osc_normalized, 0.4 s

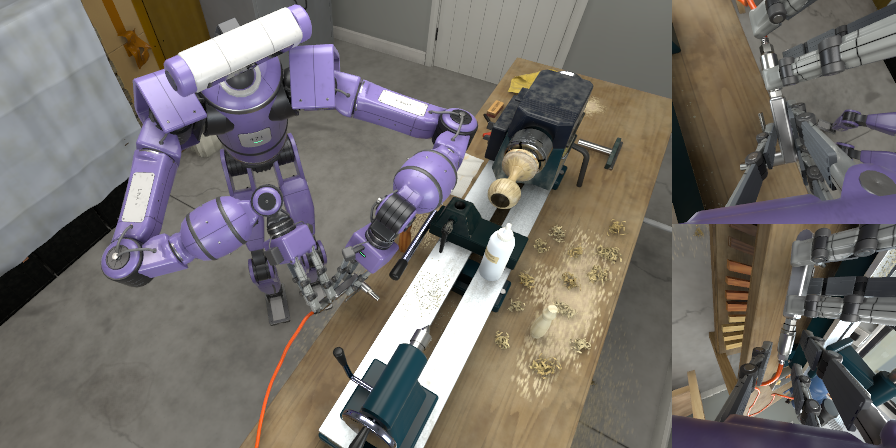R 562 37 127, 69 19 -70, 51 56 65, 36. L 534 124 93, 3 -48 -88, -85 -48 23, 22. Camera 1079 -7 1050, -60 13 -79, 28 96 -6

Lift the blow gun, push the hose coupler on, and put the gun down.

[-0.060, -0.345, 0.117, 0.000, 0.000, 0.000, 0.44, 0.090, -0.002, -0.048, 0.157, -0.009, 0.022, 1.00]
